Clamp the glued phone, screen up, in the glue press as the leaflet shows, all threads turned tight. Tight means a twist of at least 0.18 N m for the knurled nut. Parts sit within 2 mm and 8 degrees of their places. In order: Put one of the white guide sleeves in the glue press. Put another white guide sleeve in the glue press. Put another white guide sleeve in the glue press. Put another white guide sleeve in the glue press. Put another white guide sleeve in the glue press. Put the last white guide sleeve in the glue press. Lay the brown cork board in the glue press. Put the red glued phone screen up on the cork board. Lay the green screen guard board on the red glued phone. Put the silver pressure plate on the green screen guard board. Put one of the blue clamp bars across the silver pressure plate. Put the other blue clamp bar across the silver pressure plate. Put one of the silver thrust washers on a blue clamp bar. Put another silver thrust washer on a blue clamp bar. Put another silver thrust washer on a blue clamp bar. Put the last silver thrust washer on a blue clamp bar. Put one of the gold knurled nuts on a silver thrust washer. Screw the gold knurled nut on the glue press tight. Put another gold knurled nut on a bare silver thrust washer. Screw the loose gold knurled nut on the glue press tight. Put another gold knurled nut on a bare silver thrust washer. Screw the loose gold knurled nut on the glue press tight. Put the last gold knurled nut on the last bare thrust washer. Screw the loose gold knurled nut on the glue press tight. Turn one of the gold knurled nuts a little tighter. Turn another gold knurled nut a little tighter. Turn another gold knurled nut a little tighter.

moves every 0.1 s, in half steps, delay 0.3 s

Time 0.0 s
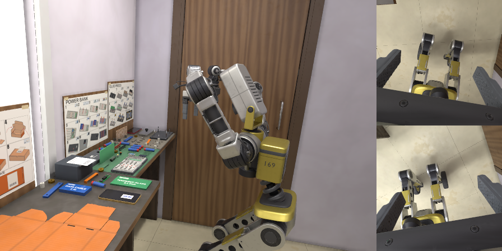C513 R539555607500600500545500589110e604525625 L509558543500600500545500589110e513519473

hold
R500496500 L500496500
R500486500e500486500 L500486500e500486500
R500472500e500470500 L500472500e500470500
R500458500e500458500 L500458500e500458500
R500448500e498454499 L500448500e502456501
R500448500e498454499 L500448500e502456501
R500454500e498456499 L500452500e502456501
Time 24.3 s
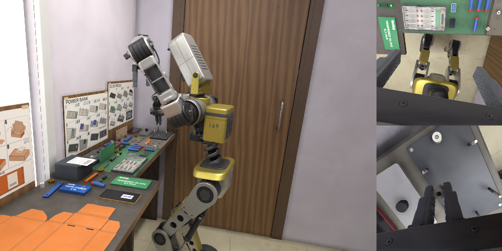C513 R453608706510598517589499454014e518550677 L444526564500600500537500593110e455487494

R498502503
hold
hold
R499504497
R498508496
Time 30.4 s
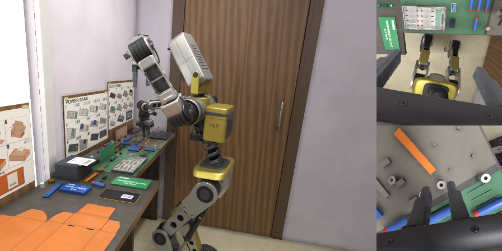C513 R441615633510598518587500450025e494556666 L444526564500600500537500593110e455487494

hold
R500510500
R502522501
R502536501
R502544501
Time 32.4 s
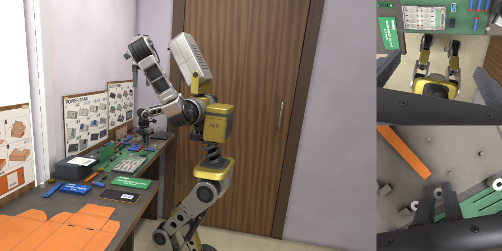C513 R442627633510598517586500449014e494561665 L444526564500600500537500593110e455487494

R511438527
R524448554
R535470581500498500500e559472537
R543486594
R544490597500496500500
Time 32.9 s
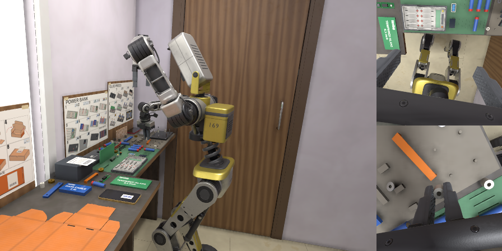C513 R443616637510598517586500449014e496557667 L444526564500600500537500593110e455487494

R544492597
R542496598501498498500
R542496598
R541494597500498500500
R542494598
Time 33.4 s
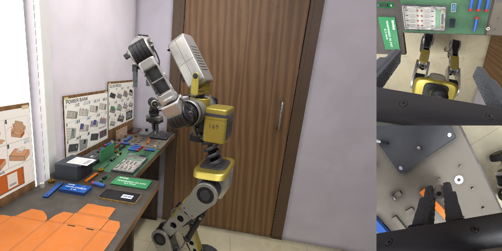C513 R454613662509598517587500452014e515553676 L444526564500600500537500593110e456488494

R544494597500498500500
R544494597501498498500
R542494596501498498500e538492501
R539494589502498501500e531490501
R534496578502498501500
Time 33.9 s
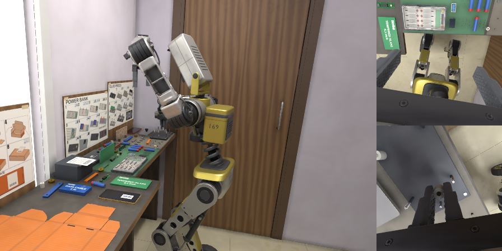C513 R466611688509598517588500453014e531552680 L444526564500600500537500593110e456488494

R524496557
R515498534500498500500
R506498516
hold
hold
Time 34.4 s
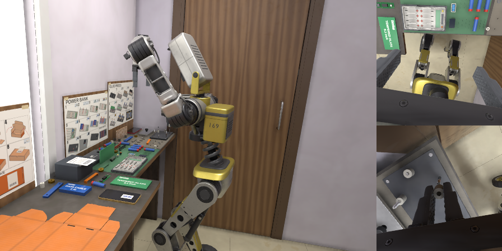C513 R474610708509598517589500454014e539550680 L444526564500600500537500593110e455487494

hold
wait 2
R501504498
R499508497
R499510497
R499508497
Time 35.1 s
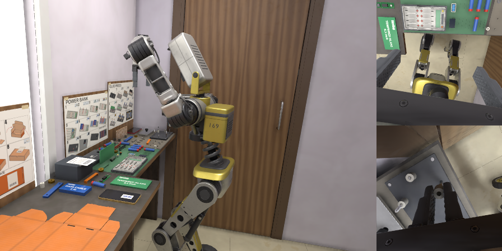C513 R475610709509598517589500455014e539550680 L444526564500600500537500593110e455487494

R501506498
R500506500
R500506500
R500506500
R500508500
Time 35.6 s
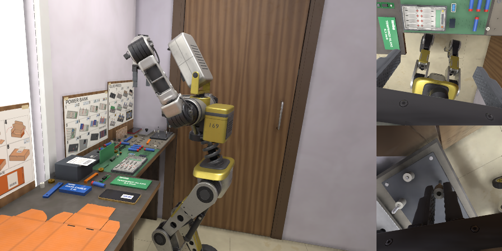C513 R475612709509598517589500455014e539551680 L444526564500600500537500593110e455487494

R500508500
hold
hold
hold
R500510500
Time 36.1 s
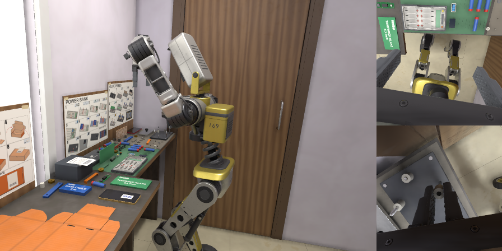C513 R475614709509598517589500455014e539551680 L444526564500600500537500593110e455487494

R500520500
R500524500
R500522500
R500514500
hold
hold
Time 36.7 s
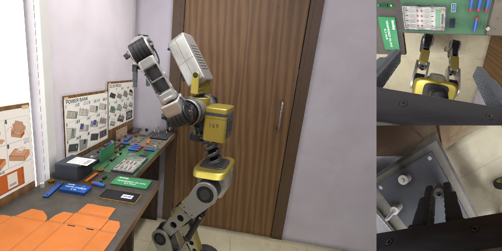C513 R474618709509598517589500455014e538552680 L444526564500600500537500593110e455487494

R502506501
R502504501
R502502501
hold
R501502503
hold
R501502503
hold
R502502501
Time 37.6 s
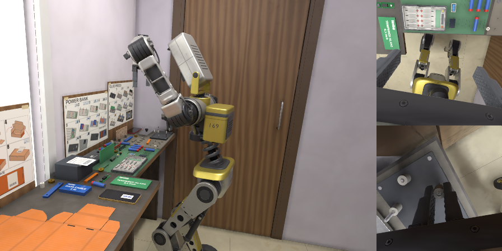C513 R475618709509598517589500455014e538552680 L444526564500600500537500593110e455487494

R500506500
hold
hold
R500500500
hold
R500502500
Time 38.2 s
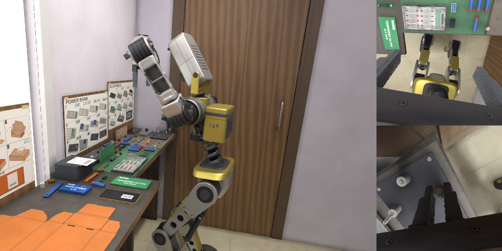C513 R475619709509598517589500455014e538552680 L444526564500600500537500593110e455487494

R500512500
R500522500
R501526498
R501522498
R502512501
R502504501500500500511
hold
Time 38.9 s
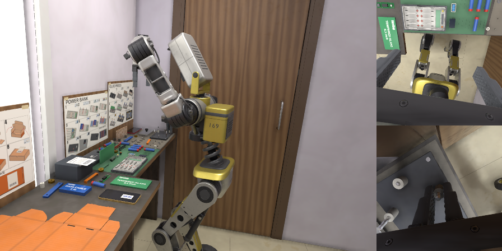C513 R475623709509598517589500455014e538553680 L444526564500600500537500593110e455487494

hold
hold
R498498499
R498488499
R500474500
R500448500
